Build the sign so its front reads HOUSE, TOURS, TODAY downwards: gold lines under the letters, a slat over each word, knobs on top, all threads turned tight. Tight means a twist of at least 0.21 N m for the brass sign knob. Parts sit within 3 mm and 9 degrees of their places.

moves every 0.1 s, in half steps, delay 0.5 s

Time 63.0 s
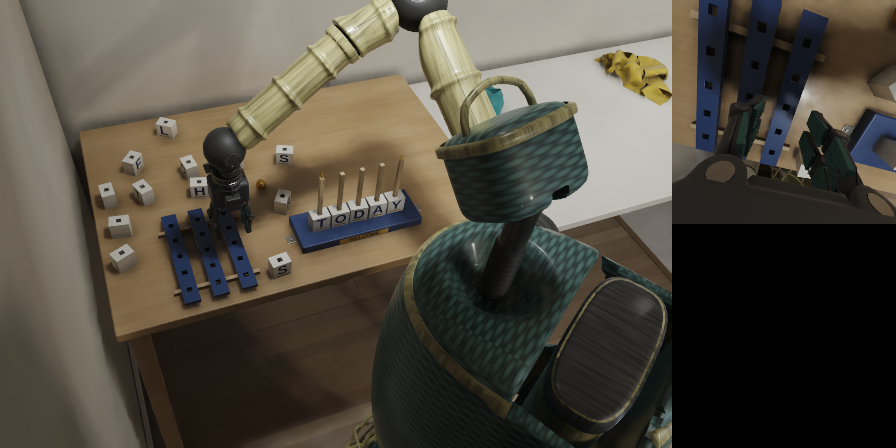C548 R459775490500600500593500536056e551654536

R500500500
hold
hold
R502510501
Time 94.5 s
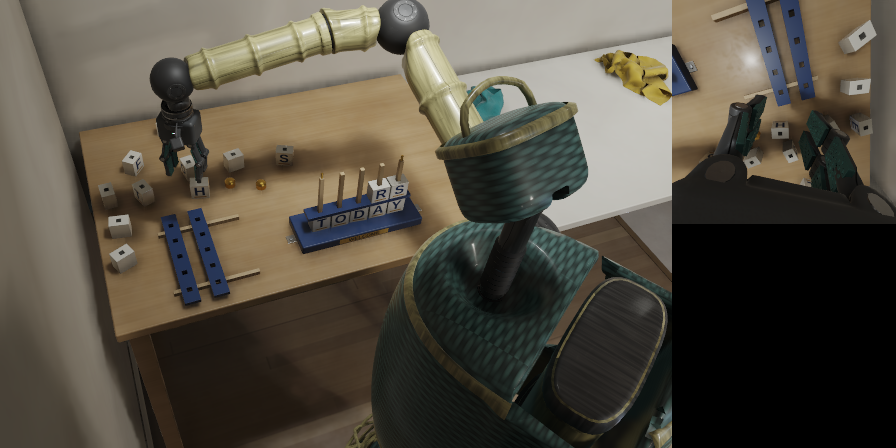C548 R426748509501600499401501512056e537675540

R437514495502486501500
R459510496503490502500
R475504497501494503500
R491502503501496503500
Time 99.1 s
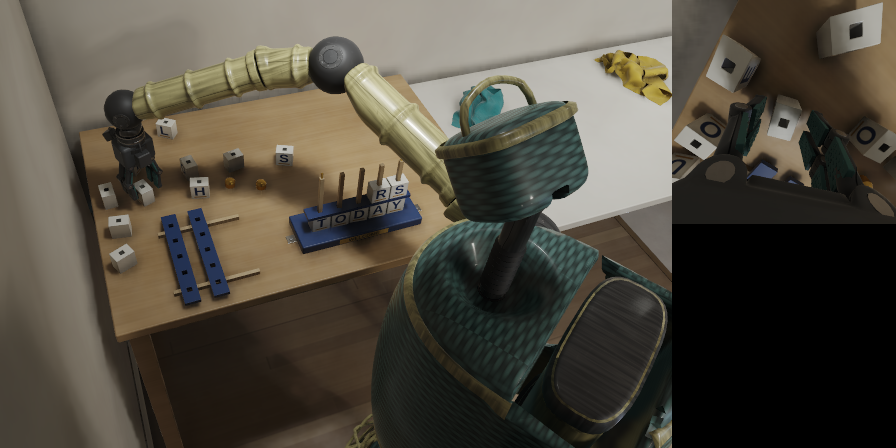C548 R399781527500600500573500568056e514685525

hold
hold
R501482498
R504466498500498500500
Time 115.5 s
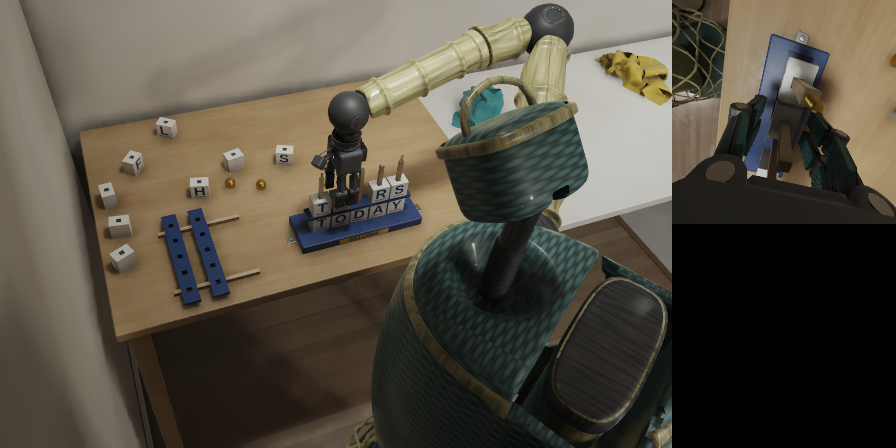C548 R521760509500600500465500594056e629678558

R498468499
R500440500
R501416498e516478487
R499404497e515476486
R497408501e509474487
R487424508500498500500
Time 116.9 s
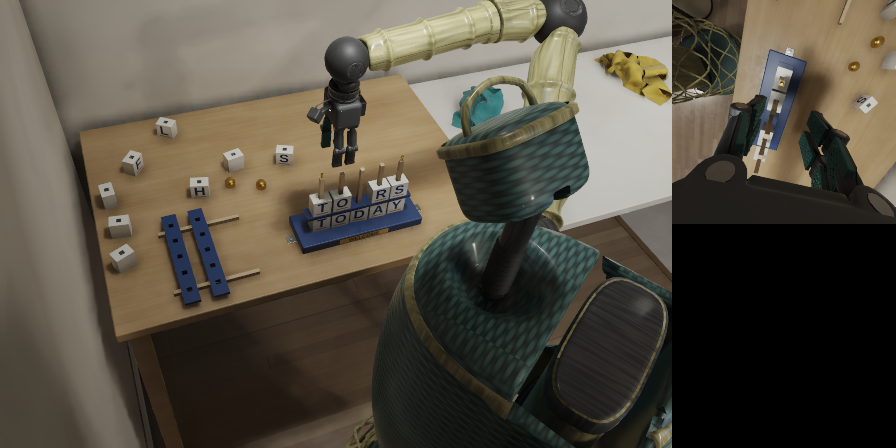C548 R512732516500600500462500592056e626667554

R415554563502494501500e424516508
R415556563502494501500e422518507
R415556563502492501500e421524506
R413554562502492504500e422526504
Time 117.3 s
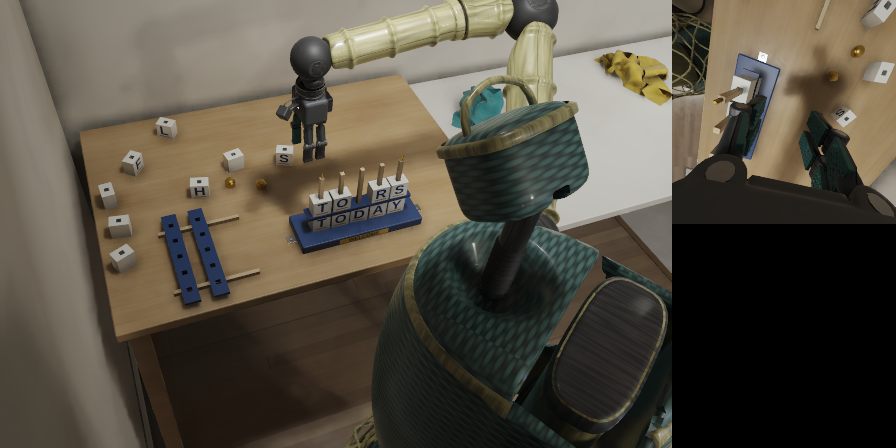C548 R496742528501600499458501591056e609668556

R417554559502494504500e424528501
R425550555502494501500e428530499
R434544549502494501500e433530498
R447534538e451524497
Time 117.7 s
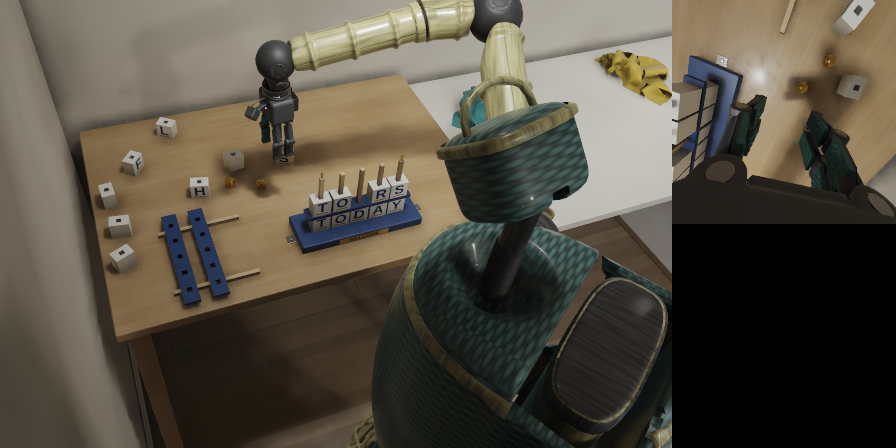C548 R478754542501600499453501588056e591672558

R458526529503498502500e461520497
R473516518
R483510510502498501500
hold
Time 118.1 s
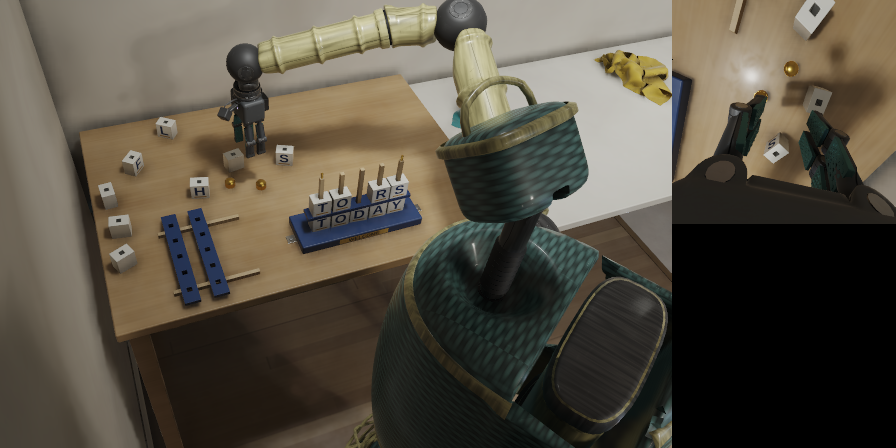C548 R460766555501600499448501586056e575679558

hold
hold
hold
R498500499
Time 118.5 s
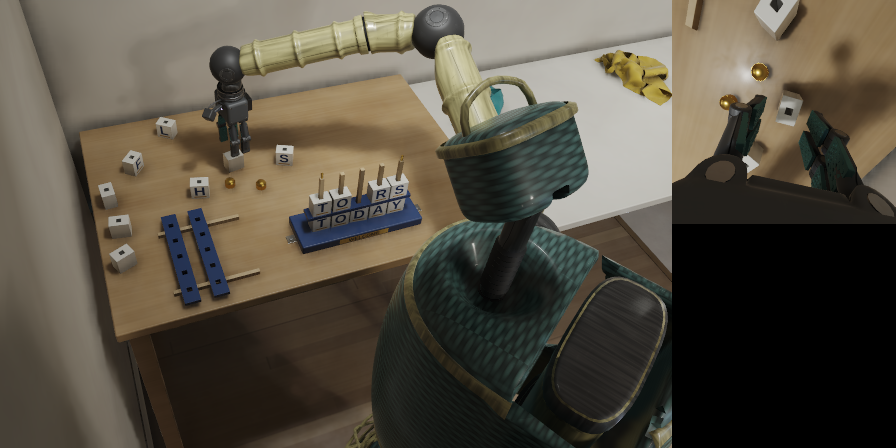C548 R452771561501600500447500585056e568682557

R500506500
R500518500
R500530500
R498536499
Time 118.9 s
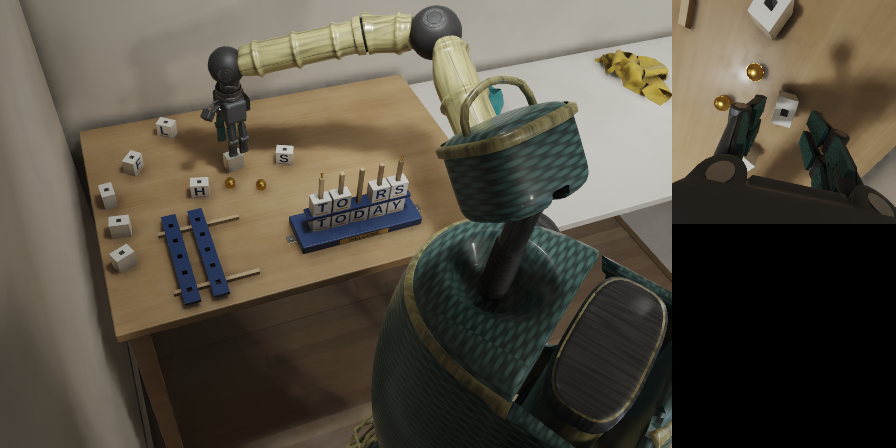C548 R452771561500600500447500584056e568682557

R498534499
R500526500
R500514500
hold
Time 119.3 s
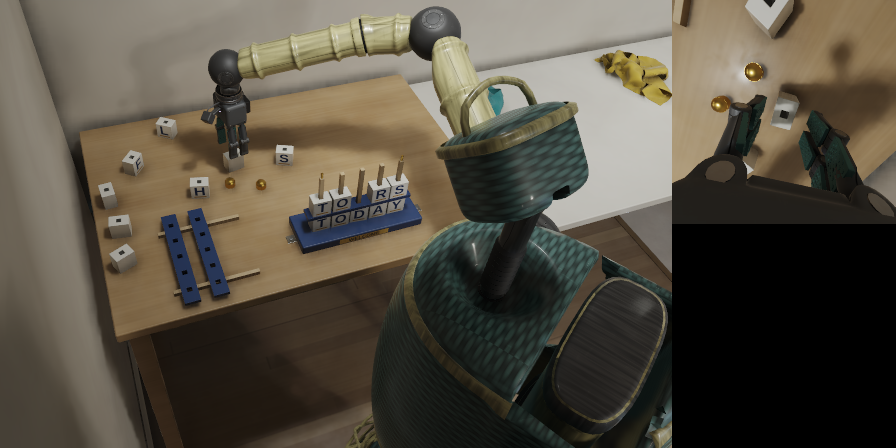C548 R452775561500600500447500585056e567683557

hold
R500500500500500500465
R500500500
hold
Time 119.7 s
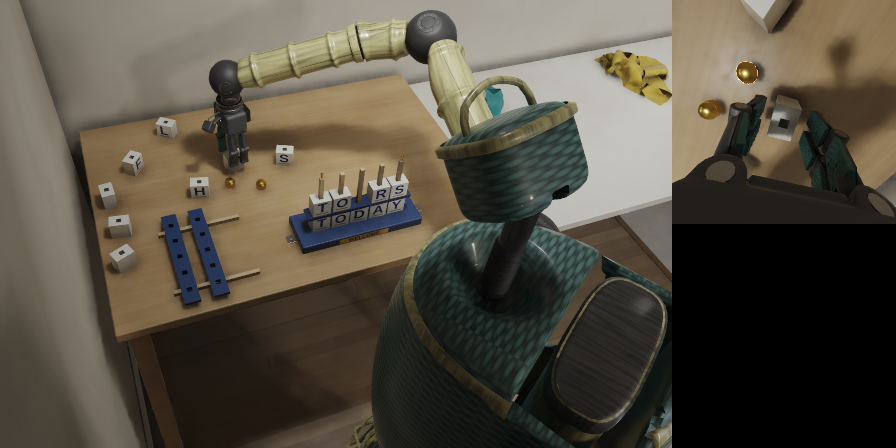C548 R452781561500600500447500584056e566685557

hold
hold
hold
R499484497e506500502
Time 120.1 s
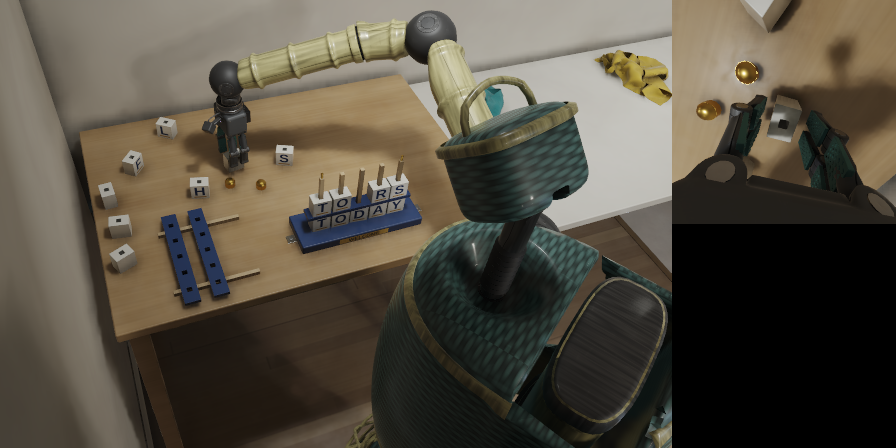C548 R452781561500600500447500584037e566686557

R502468497500498500500
R514454490500486500500
R528448481500470500500
R549450471500450500500e559484509
R565452462500434500500e574488512
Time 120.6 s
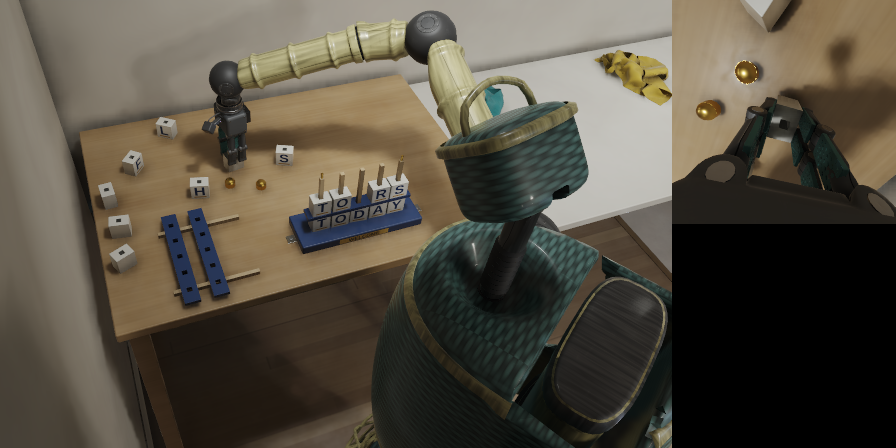C548 R452780561500600500446500584032e566686558

R573456458498428499500e577492512
R572454455499424497500e575496511
R572454455499422497500e575496508
R574454456499422497500e574498505
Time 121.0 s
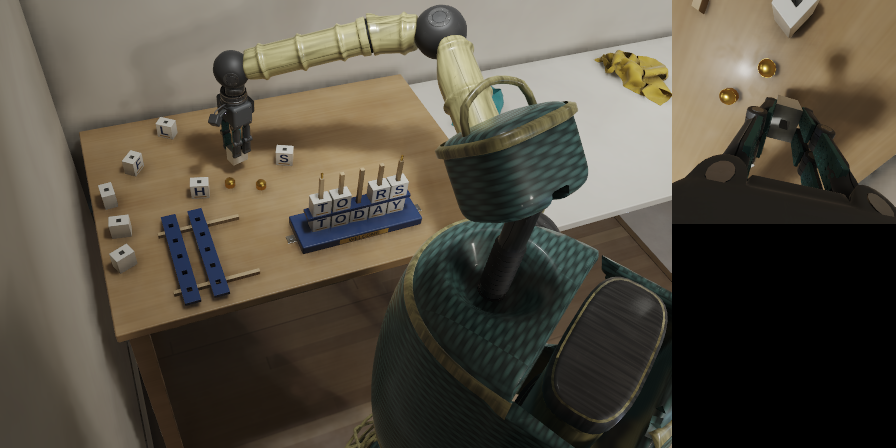C548 R460768556500600501424499565032e575681558

R574452456498424499500e573504504
R575454455498422499500
R574452456499422497500
R574454456499424497500
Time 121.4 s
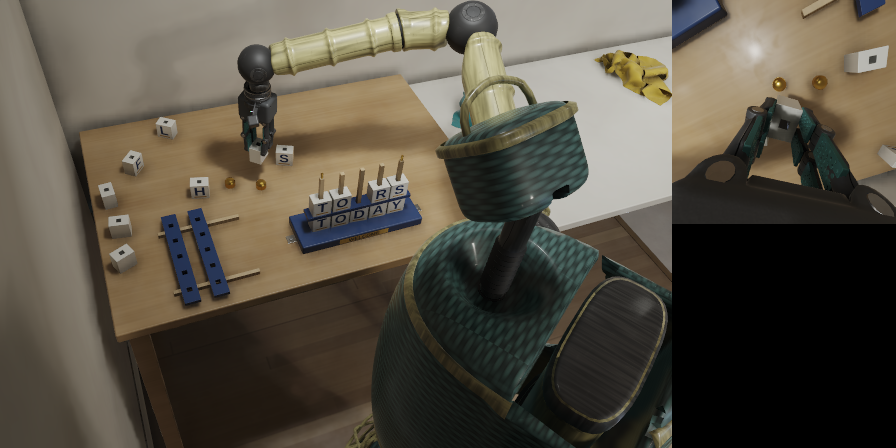C548 R474759548500600501402499520032e592680561

R574454456499424497500e566512500
R575454455499422497500e563520500
R574456456499422497500
R572454455498424499500
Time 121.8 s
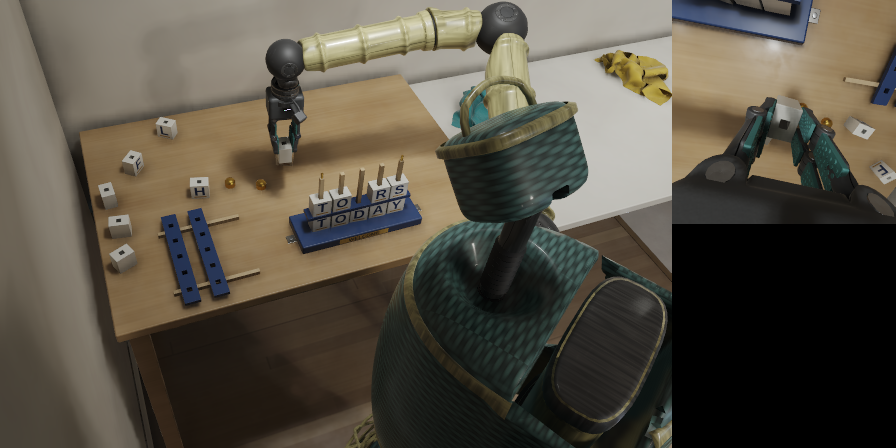C548 R490749539499600500407500462032e608680561

R574452454498424499500
R574454456499424497500
R570456459499426497500
R563462461499434497500e543518494
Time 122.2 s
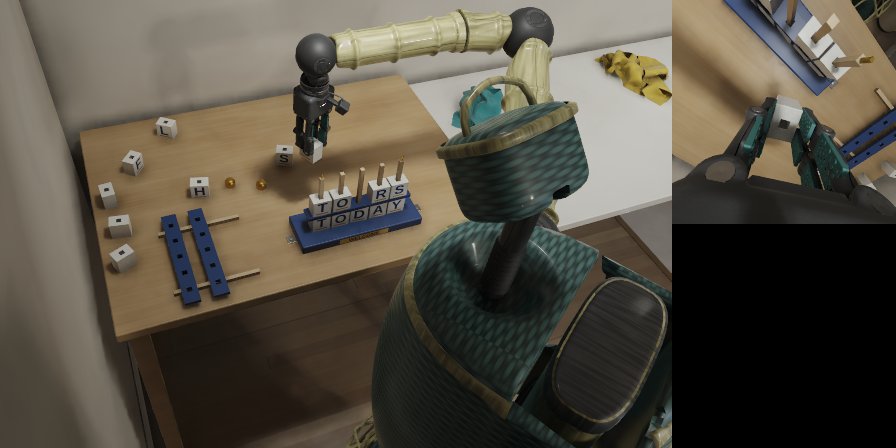C548 R509738528499600501450500413032e623683561

R553472466499444497500
R542482475498456499500e523524499
R523496484498472499500e507534507
R510512492499488497500e493544514
